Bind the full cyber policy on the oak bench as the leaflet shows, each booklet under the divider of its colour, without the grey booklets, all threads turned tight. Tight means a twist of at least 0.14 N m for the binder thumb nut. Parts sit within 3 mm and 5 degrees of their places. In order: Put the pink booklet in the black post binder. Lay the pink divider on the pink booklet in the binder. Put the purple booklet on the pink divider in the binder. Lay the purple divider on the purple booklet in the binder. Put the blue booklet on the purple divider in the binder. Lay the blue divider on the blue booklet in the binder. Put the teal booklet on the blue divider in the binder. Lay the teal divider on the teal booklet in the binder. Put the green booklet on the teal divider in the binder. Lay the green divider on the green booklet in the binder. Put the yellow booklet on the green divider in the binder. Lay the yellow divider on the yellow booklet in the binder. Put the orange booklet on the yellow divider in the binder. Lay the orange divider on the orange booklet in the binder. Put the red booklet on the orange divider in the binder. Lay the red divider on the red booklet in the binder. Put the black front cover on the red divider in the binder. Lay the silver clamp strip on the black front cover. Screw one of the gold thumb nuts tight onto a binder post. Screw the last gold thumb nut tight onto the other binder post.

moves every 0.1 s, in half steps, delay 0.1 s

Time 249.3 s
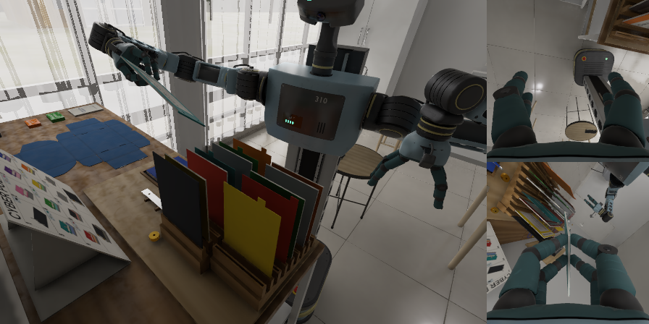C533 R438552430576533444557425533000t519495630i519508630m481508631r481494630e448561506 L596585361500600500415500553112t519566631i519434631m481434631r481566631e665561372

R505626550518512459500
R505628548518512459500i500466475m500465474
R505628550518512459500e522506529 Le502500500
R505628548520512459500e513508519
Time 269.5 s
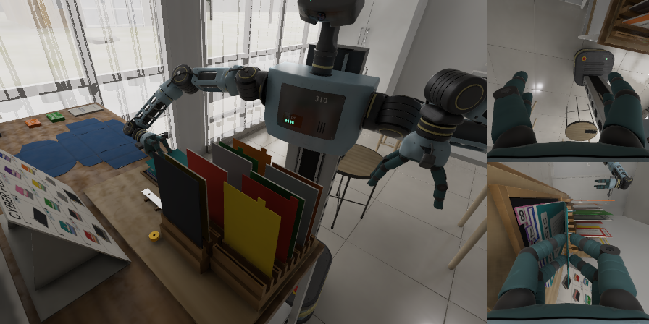C533 R433627451574510433507400493003t519491630i519510630m481510630r481491631e448571504 L596585361500600500415500553112t519566631i519434631m481434631r481566631e665561372

R502500500506500506500
R504498500511500515500
R504496498519500523500
R506496498526500531500
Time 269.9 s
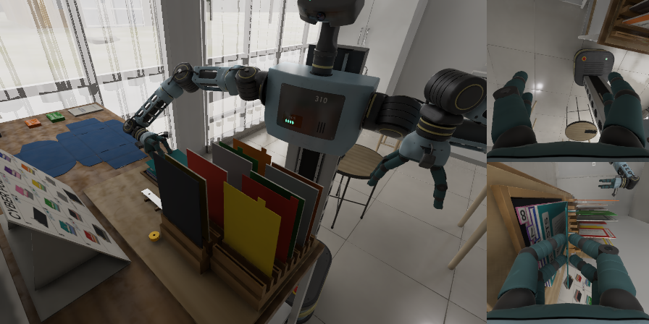C533 R433627451573517434512401488002t519490630i519509630m481510630r481490631e448570505 L596585361500600500415500553112t519566631i519434631m481434631r481566631e665561372

R506496498530500536500
R504496500532498536500
R502496500530498534500
R492498508526500529500
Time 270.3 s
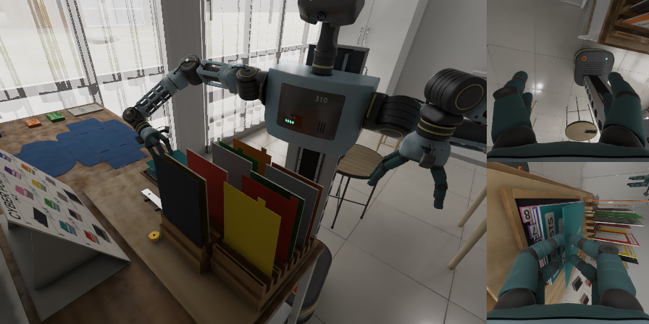C533 R434628451567543440532410471002t519490630i519509630m481510630r481490631e453564514 L596585361500600500415500553112t519566631i519434631m481434631r481566631e665560372

R479498521517500521500
R468492530509500513500
R464482534504498506500
R475464523502494508500
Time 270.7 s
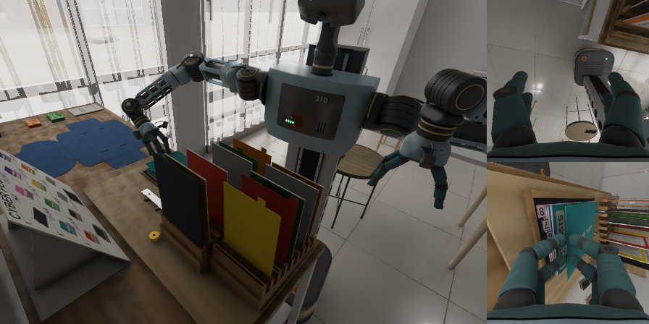C533 R430627454561557445542418462002t519490630i519509630m481510630r481490631e456561517 L596585361500600500415500553112t519566631i519434631m481434631r481566631e665560372

R496442500499486512500t500499500i500501500m500501500r500499500e509498513
R522426471499476520500t500498500i500502500r500498500
R543420448498468528500m500502500
R554418435498460534500t500499501i500502501m500501501
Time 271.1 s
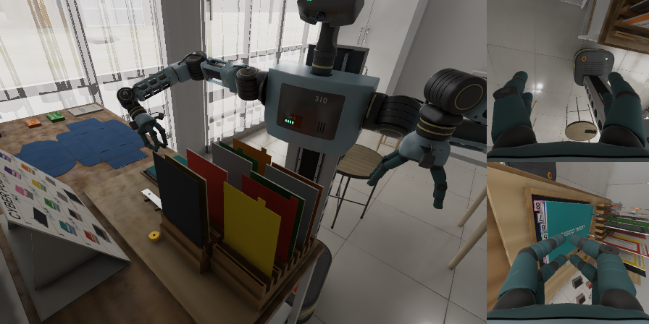C533 R429617453561562451553422467004t519489630i519510630m481511630r481489631e457561519 L596585361500600500415500553112t519566631i519434631m481434631r481566631e665561372

R560420429498458536500t500499501
R562420427496456536500
R562422427496456536500i500501500
R562422427496456538500
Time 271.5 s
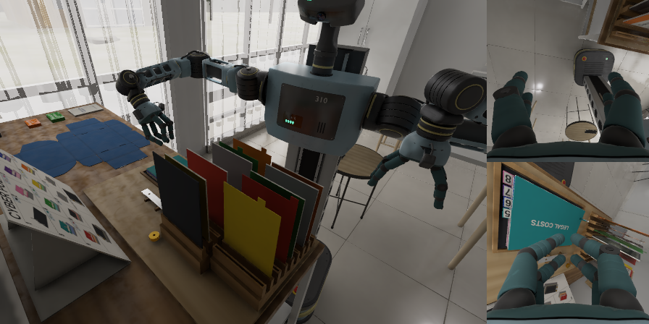C533 R439604441556575466575436484007t519488631i519512631m481512631r481489631e457559519 L596585361500600500415500553112t519566631i519434631m481434631r481566631e665561372

R562422427496456538500
R562422427496456536500
R564422427496456536500
R564422427498456536500
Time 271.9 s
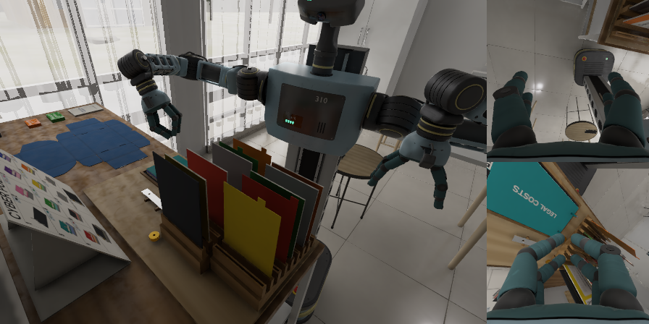C533 R449590428545587478589456507008t519488631i519512631m481512631r481488631e451561511 L596585361500600500415500553112t519566631i519434631m481434631r481566631e665561372

R564422427498456536500e458496392
R564422427496456536500
R564422429496456536500
R568428428496458536500
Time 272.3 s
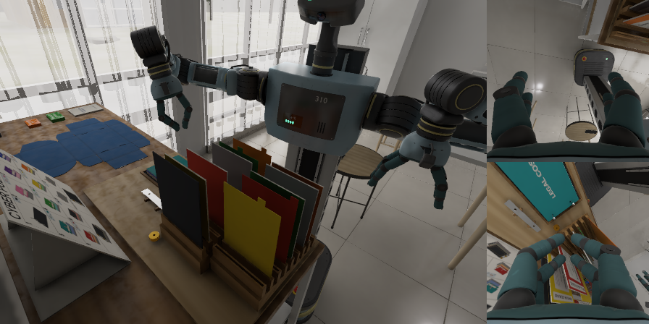C533 R460577415528595487592477532008t519488631i519512631m481512631r481488631e443560493 L596585361500600500415500553112t519566631i519434631m481434631r481566631e665561372

R574438422498462534500e497452372
R585456414498466528500e512432382
R597476407499472524500e526420395
R607492404497476520500e540420396
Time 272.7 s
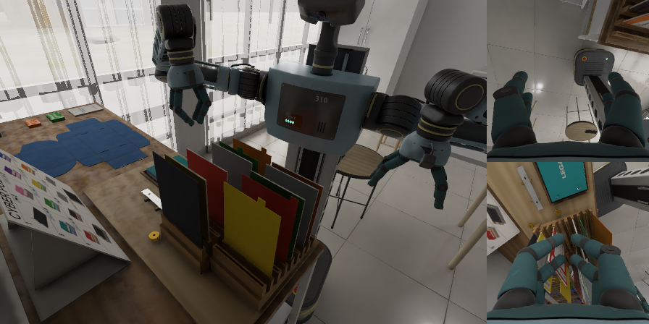C533 R473567401511599491585495553008t519488631i519512631m481512631r481488631e442552470 L596585361500600500415500553112t519566631i519434631m481434631r481566631e665560372

R614500400497480518500e552430389
R616504398497480516500e565446381
R616506398497482514500
R616508398495482514500
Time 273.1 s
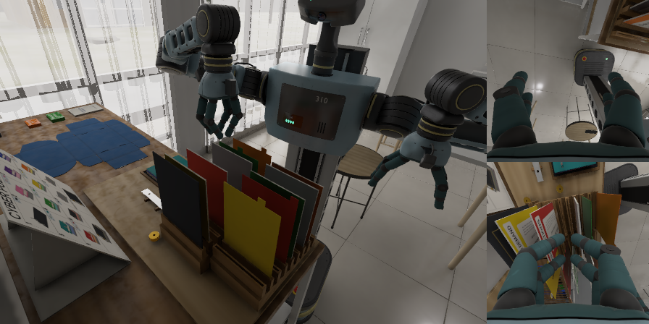C533 R492566382500600492577505564008t519488631i519512631m481512631r481488631e450539449 L596585361500600500415500553112t519566631i519434631m481434631r481566631e665560372

R616508398495482514500
R607516406495482514500
R593532419495486510500
R569548440496490506500
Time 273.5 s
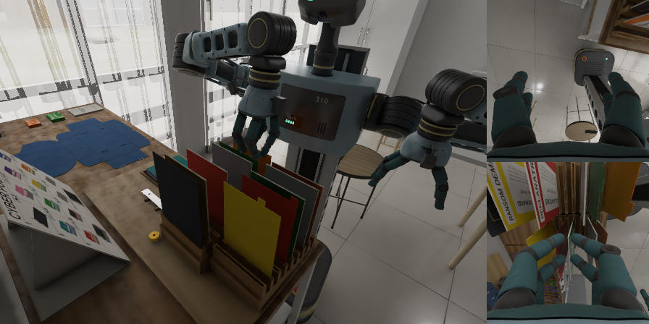C533 R512568364492599491569512572008t519488631i519512631m481512631r481488631e467534429 L596586361500600500415500553112t519566631i519434631m481434631r481566631e665561372

R542558462
R521556481
R506548494
R502536500
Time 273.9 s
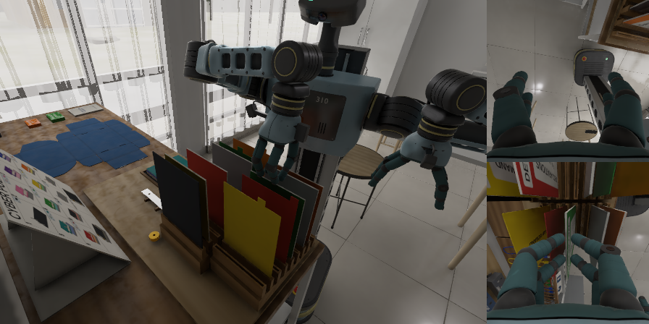C533 R519578357491599490566514574008t519488631i519512631m481512631r481488631e476537421 L596586361500600500415500553112t519566631i519434631m481434631r481566631e665561372

R500526502
R500516502500500500500
hold
hold
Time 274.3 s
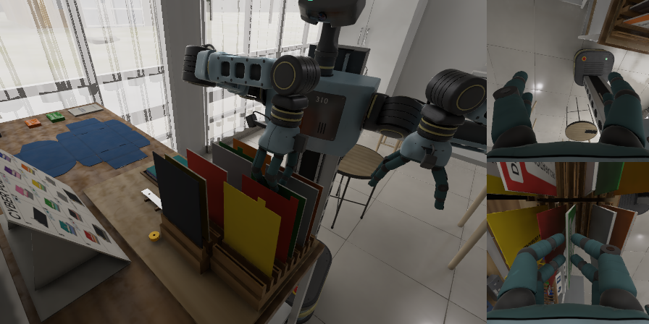C533 R520582357491599490566514574008t519488631i519512631m481512631r481488631e475539420 L596586361500600500415500553112t519566631i519434631m481434631r481566631e665561372

hold
hold
hold
R498498504
R496498506
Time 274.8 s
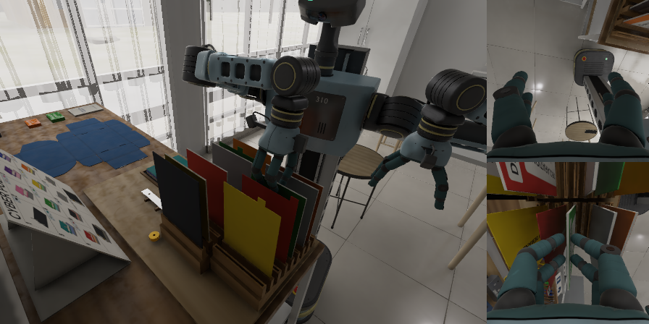C533 R520582357491599490566514574008t519488631i519512631m481512631r481488631e475539420 L596586361500600500415500553112t519566631i519434631m481434631r481566631e665561372

hold
hold
hold
hold
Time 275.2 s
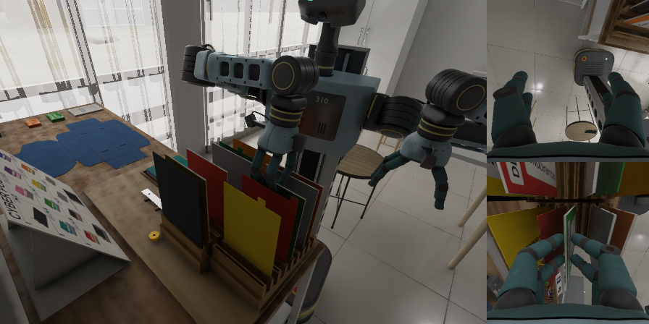C533 R519582357491599490566514574008t519488631i519512631m481512631r481488631e475539421 L596585361500600500415500553112t519566631i519434631m481434631r481566631e665561372

hold
Rt500506500i500495500m500494500r500504500
hold
Rr500504500
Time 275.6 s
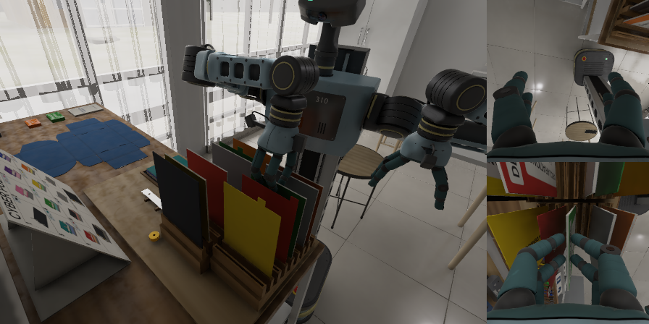C533 R519582357491599490566514574006t519489631i519512631m481511631r481489631e475539421 L596586361500600500415500553112t519566631i519434631m481434631r481566631e665561372

Rt500501499m500499499r500502500
Rt500510495i500487493m500485492r500513494
Rt500519489i500474484m500472482r500525484
Rt500525484i500466475m500464473r500534475
Rt500524485i500467477m500465475r500532477
R500492502
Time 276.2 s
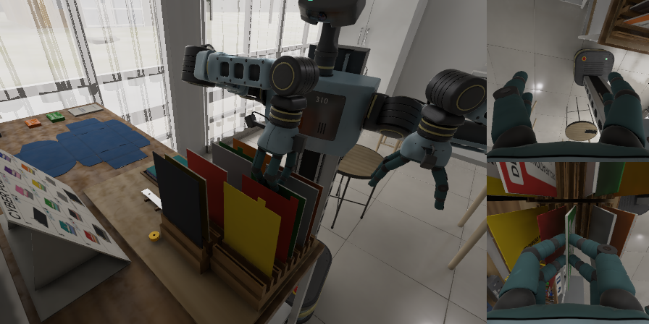C533 R519582357491599490566514574000t519493630i519507630m481507631r481493630e475539421 L596586361500600500415500553112t519566631i519434631m481434631r481566631e665561372

R500482502502500498500t500523486
R498464504504500496500
R494442506506502492500
R479432519505502490500
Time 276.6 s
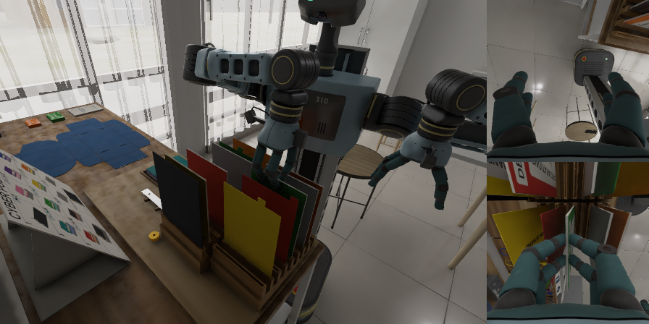C533 R519579357492599492566511574000t519493630i519507630m481507631r481493630e475538420 L596586361500600500415500553112t519566631i519434631m481434631r481566631e665561372

R458438538499500486500
R431454562493500486500
R409470583489500483500
R395480594487500481500
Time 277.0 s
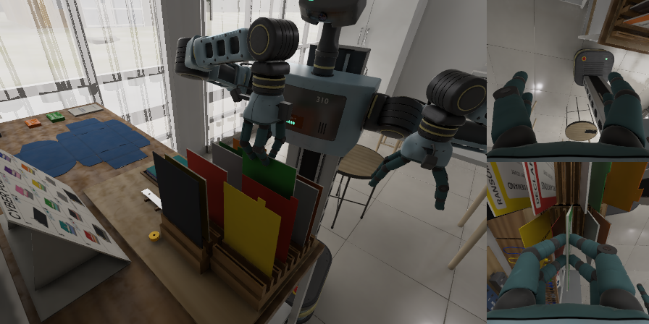C533 R511569364500600490567507574000t519494630i519507630m481506630r481493630e469536426 L597586361500600500415500553112t519566631i519434631m481434631r481566631e665561372

R390484600485500479500
R388486602485500481500
R388488602485500481500
R388488602485500481500
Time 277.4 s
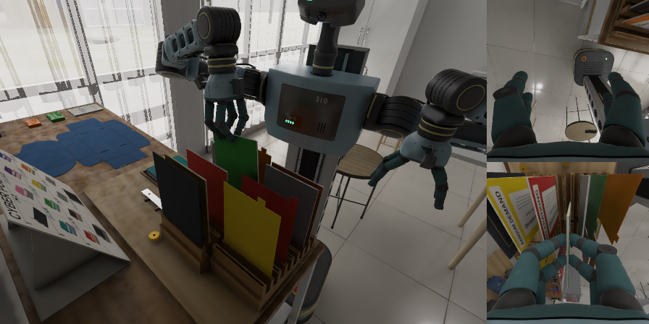C533 R492566381512597480568507573000t519494630i519507630m481506630r481493630e450542448 L596585361500600500415500553112t519566631i519434631m481434631r481566631e665561372

R388488602485500481500e462546654
R390488602485500481500
R390486602485500481500
R390488602485500481500
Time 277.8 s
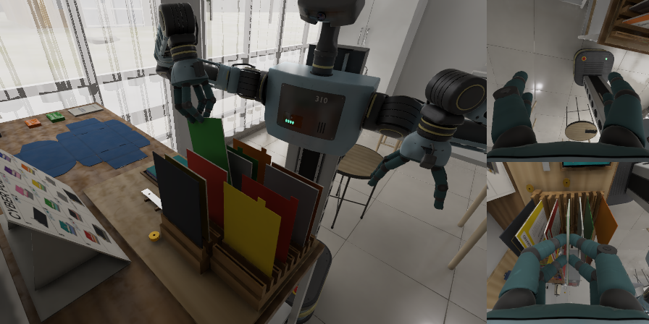C533 R473563398523592470569507573000t519494630i519507630m481506630r481493630e442550475 L596585361500600500415500553112t519566631i519434631m481434631r481566631e666561372

R388488600485500481500
R395492596487500479500
R405498589489502477500
R426510574496508472500m500467476r500532476
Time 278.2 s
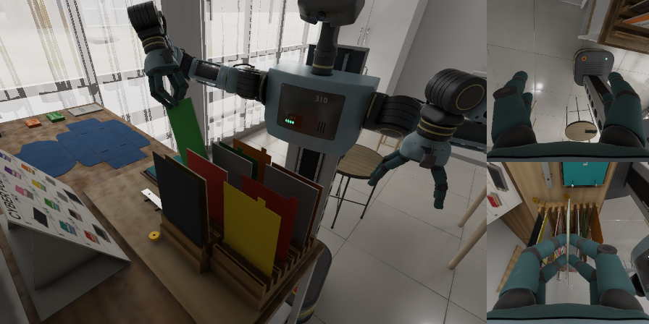C533 R454561415534586461569505572000t519494630i519507630m481506630r481493630e445557497 L596585361500600500415500553112t519566631i519434631m481434631r481566631e665561372

R449524553504514466500
R470536538510516462500
R480544529514518459500
R487546527514520457500
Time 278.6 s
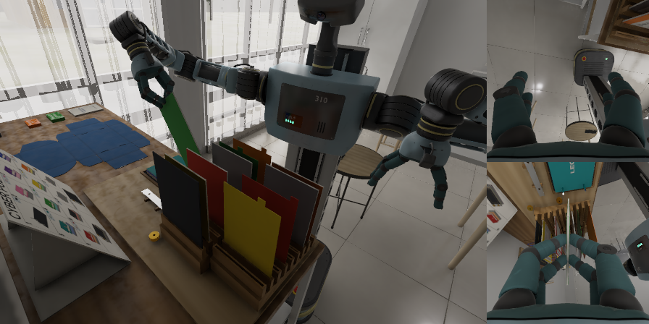C533 R446566424548578459574489566000t519494630i519507630m481506630r481493630e449560506 L596585361500600500415500553112t519566631i519434631m481434631r481566631e665561372

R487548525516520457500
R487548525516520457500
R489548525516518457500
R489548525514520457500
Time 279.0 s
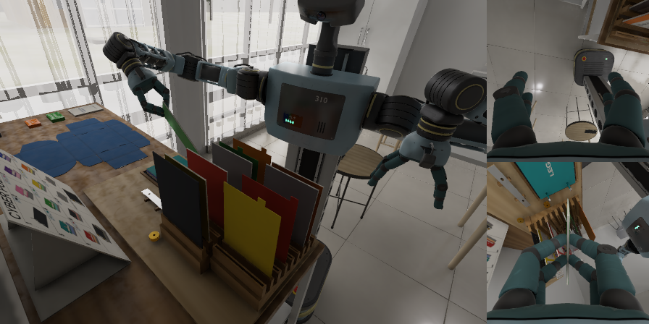C533 R443574429563566459575462555000t519494630i519507630m481506630r481493630e451561510 L596585361500600500415500553112t519566631i519434631m481434631r481566631e665561372

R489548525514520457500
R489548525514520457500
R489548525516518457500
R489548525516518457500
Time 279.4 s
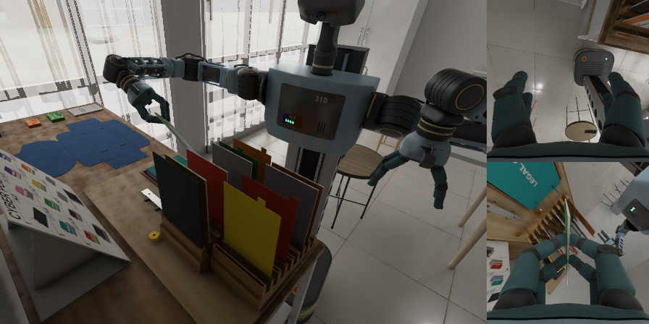C533 R442583433574551456567439542000t519494630i519507630m481506630r481493630e452562513 L596585361500600500415500553112t519566631i519434631m481434631r481566631e665561372

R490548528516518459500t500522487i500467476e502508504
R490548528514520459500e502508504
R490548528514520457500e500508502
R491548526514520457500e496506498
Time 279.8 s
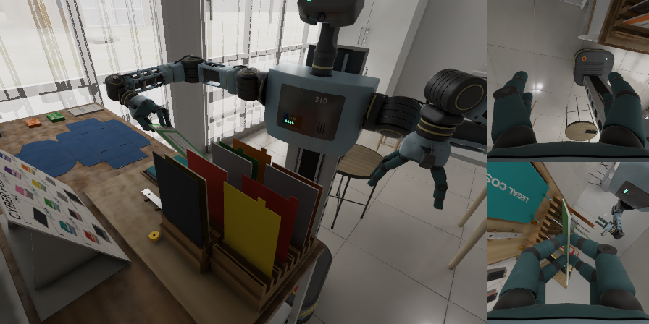C533 R440591437580535451552420528000t519494630i519507630m481507631r481493630e453563514 L596585361500600500415500553112t519566631i519434631m481434631r481566631e665561372

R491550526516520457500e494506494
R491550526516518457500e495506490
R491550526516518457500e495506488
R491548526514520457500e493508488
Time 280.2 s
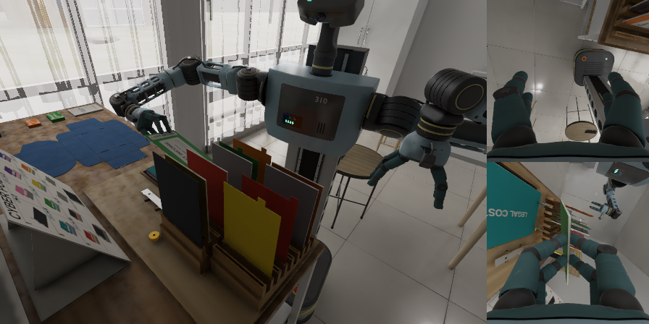C533 R437600442581518444531406515000t519494630i519507630m481507631r481493630e453564513 L596585361500600500415500553112t519566631i519434631m481434631r481566631e665561372

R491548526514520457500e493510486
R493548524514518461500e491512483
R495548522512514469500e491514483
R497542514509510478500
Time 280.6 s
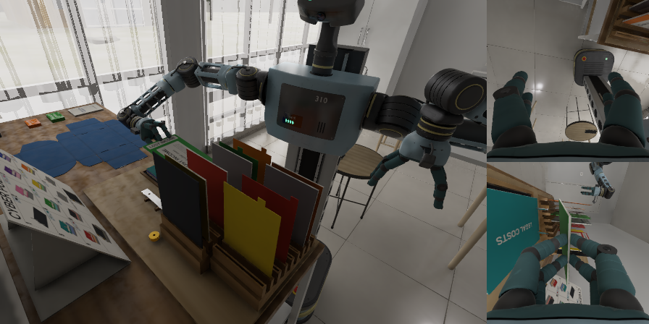C533 R435608446577503436507400504000t519494630i519507630m481507631r481493630e451566511 L596585361500600500415500553112t519566631i519434631m481434631r481566631e665561372

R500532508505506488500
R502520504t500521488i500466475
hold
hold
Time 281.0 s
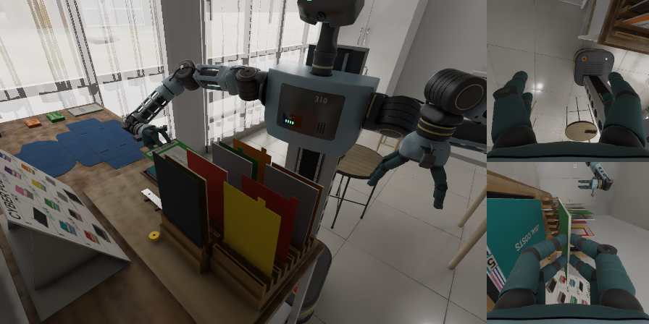C533 R435614447575499433499400501000t519494630i519507630m481507631r481493630e450568508 L596585361500600500415500553112t519566631i519434631m481434631r481566631e665561372

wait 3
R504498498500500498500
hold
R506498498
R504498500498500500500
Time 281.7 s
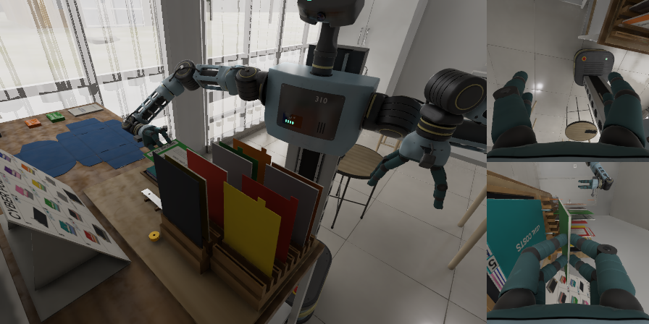C533 R435614447575499433499400501000t519494630i519507630m481507631r481493630e449568508 L596585361500600500415500553112t519566631i519434631m481434631r481566631e665561372

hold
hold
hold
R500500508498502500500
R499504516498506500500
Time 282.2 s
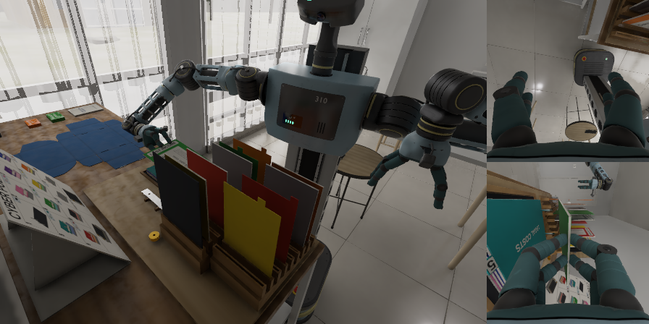C533 R435614447574498433499400501000t519494630i519507630m481507631r481493630e449568508 L596585361500600500415500553112t519566631i519434631m481434631r481566631e665561372

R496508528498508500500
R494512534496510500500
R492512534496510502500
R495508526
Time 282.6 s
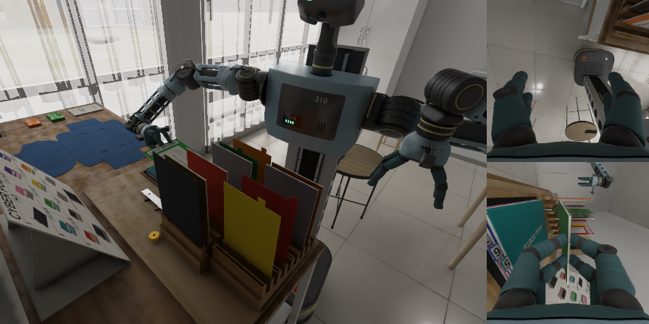C533 R434616451571497430499400503000t519494630i519507630m481507631r481493630e450568509 L596585361500600500415500553112t519566631i519434631m481434631r481566631e665561372

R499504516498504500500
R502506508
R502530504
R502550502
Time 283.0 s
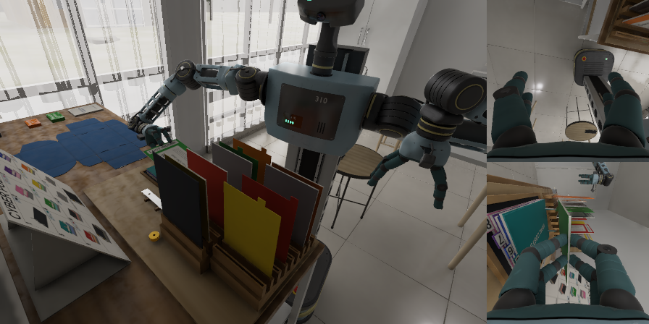C533 R433617454569497428499400504000t519494630i519507630m481507631r481493630e450568509 L596585361500600500415500553112t519566631i519434631m481434631r481566631e665561372

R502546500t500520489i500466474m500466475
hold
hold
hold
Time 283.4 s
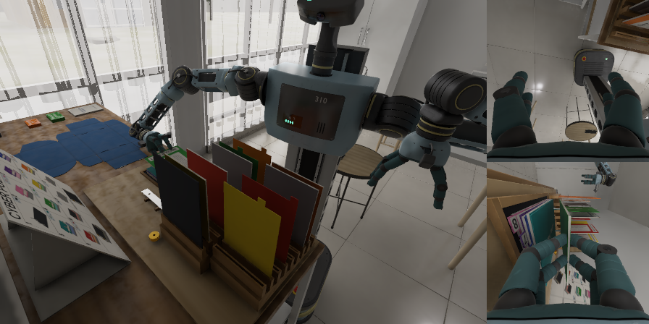C533 R433624454569496428499400504000t519494630i519507630m481507631r481493630e448572504 L596585361500600500415500553112t519566631i519434631m481434631r481566631e665561372

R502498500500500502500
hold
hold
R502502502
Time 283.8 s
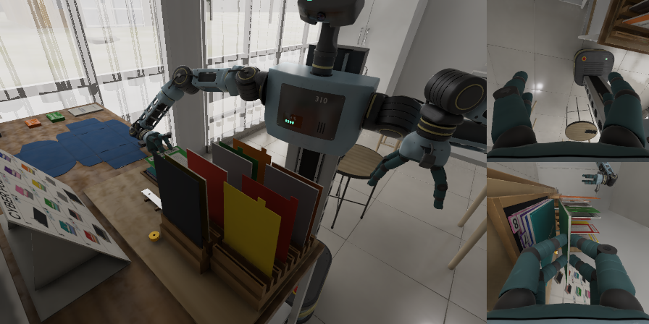C533 R433624454569497428500400504000t519494630i519507630m481507631r481493630e448572504 L596585361500600500415500553112t519566631i519434631m481434631r481566631e665561372

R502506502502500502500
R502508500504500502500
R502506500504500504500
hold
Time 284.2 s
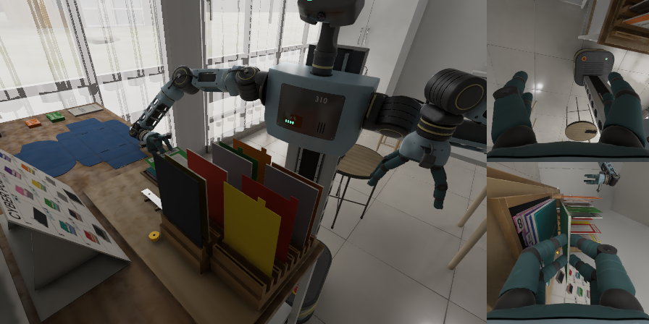C533 R433626454569499428501400502000t519494630i519507630m481507631r481493630e448572504 L596585361500600500415500553112t519566631i519434631m481434631r481566631e665561372

hold
hold
Rt500510495i500480489m500481490r500518490
Rt500501500i500500499m500501500r500499500
Rt500498500i500502500m500502500r500498500
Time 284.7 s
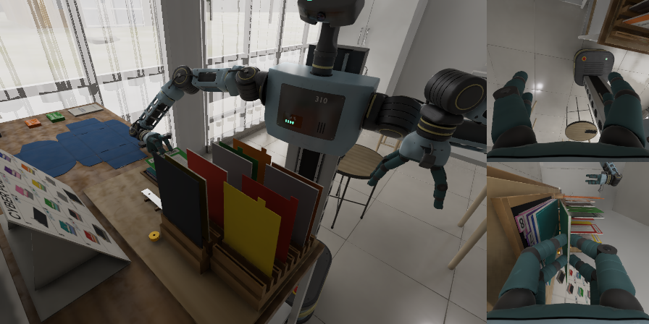C533 R433626454569500428502400502000t519494630i519508630m481507631r481493630e448572504 L596585361500600500415500553112t519566631i519434631m481434631r481566631e665561372

Rt500497500i500502500m500503500r500498500
hold
hold
R502500500502500502500
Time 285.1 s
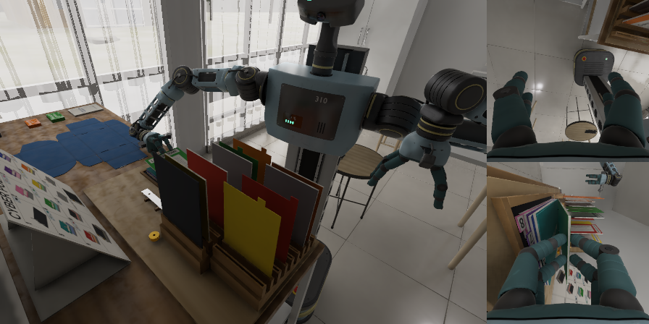C533 R433626454569500428502400502004t519490630i519510631m481510631r481490630e448572504 L596585361500600500415500553112t519566631i519434631m481434631r481566631e665561372

R502500500506500506500
R504498500513498513500
R504498498521496521500
R504498498529496528500
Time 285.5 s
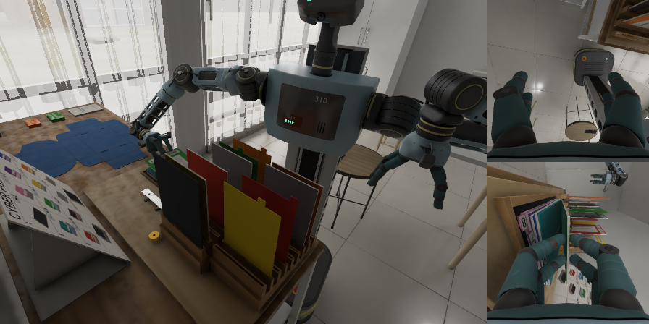C533 R433626454570507428506400497004t519490630i519510631m481510631r481490630e449570506 L596585361500600500415500553112t519566631i519434631m481434631r481566631e665561372

R504498496532496532500r500500499
R506496496534494534500
R506496496536494534500e531476548
R502498500534496534500
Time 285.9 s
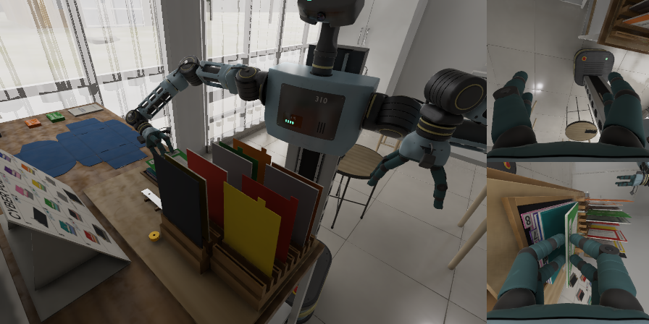C533 R434627453568533435525406478004t519490630i519510631m481510631r481490629e453565513 L596585361500600500415500553112t519566631i519434631m481434631r481566631e665561372

R494498504530496530500
R483496515523496523500t500501500r500501500
R471494526513498515500
R468484530508498508500
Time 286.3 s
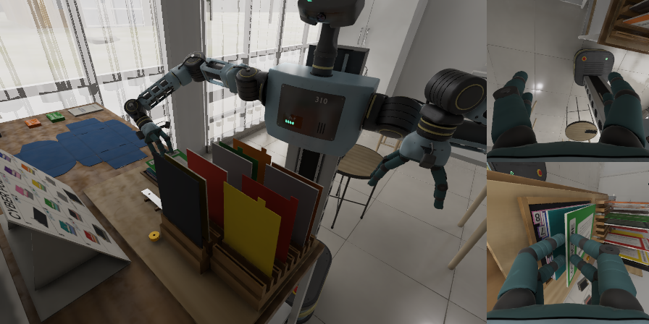C533 R432627454562555444541417463004t519490630i519511631m481511631r481490629e457562519 L596585361500600500415500553112t519566631i519434631m481434631r481566631e665561372

R477466523502494506500m500500499r500501500
R500446502499486512500t500499500i500501500m500501500r500500501
R527430477499476520500t500498500r500499501
R550422457498468528500r500498501
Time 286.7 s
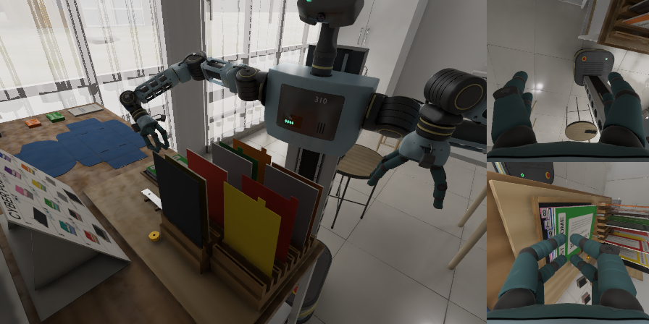C533 R429621457561560448548420464004t519490630i519511631m481511631r481490630e458561520 L596585361500600500415500553112t519566631i519434631m481434631r481566631e665561372

R563420445498462534500t500498501r500498501e515494517
R569422440496458536500e509502511
R569424440496456536500
R571426440496456536500
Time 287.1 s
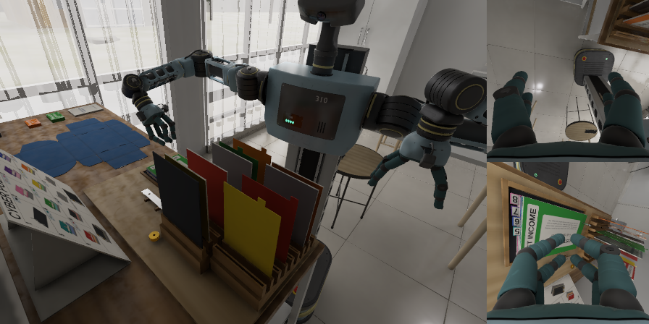C533 R439608448558572461570432478007t519488631i519512631m481511631r481489631e461559523 L596585361500600500415500553112t519566631i519434631m481434631r481566631e665560372

R571426438498456536500
R571426438498456536500
R571426438496456536500
R571428440496456536500
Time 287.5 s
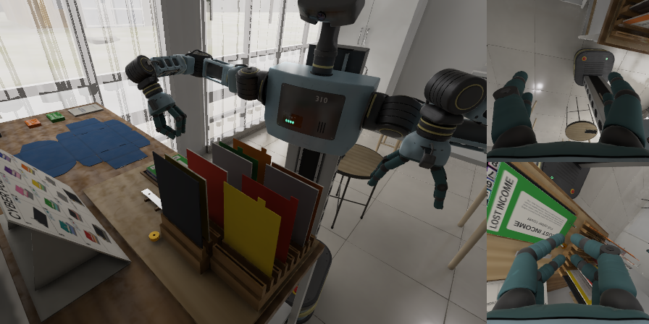C533 R451595437548584476587451500007t519488631i519512631m481511631r481488631e458559520 L596585361500600500415500553112t519566631i519434631m481434631r481566631e665560372

R571428440496456536500
R573428440496456536500
R573428440496456534500
R573428440498458534500
